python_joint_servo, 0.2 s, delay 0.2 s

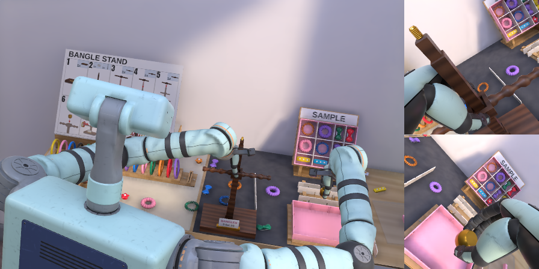R joints 65 66 -31 80 97 -81 28, 651 -353 935, 0 0 -100, 96 28 0, 21, tips 13 23 104, 18 56 105, 3 56 105. L joints 88 11 -49 77 66 -116 131, 607 -100 938, 12 -27 -96, -94 -35 -2, 27, tips 13 -19 104, 17 -58 106, 4 -59 105. Torso joints 173. Base. Camera -542 -430 1801, 79 31 -53, 41 -91 9
right.servo_j([1.126, 1.160, -0.547, 1.391, 1.685, -1.416, 0.492])
right.gripper.move(0.021)
right.move_thumb(0.013, 0.023, 0.104)
right.move_index(0.018, 0.056, 0.105)
right.move_middle(0.003, 0.056, 0.105)
left.servo_j([1.531, 0.198, -0.859, 1.340, 1.149, -2.018, 2.279])
left.gripper.move(0.027)
left.move_thumb(0.013, -0.019, 0.104)
left.move_index(0.017, -0.058, 0.106)
left.move_middle(0.004, -0.059, 0.105)
torso.move(0.173)
base.move(0.000, 0.000, 0.000)

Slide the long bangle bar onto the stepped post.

right.servo_j([1.127, 1.161, -0.546, 1.393, 1.686, -1.418, 0.494])
right.gripper.move(0.006)
right.move_thumb(0.014, 0.038, 0.099)
right.move_index(0.017, 0.046, 0.103)
right.move_middle(0.004, 0.051, 0.103)
left.servo_j([1.451, 0.197, -0.955, 1.322, 1.033, -1.870, 2.264])
left.gripper.move(0.012)
left.move_thumb(0.015, -0.041, 0.098)
left.move_index(0.017, -0.043, 0.101)
left.move_middle(0.004, -0.053, 0.103)
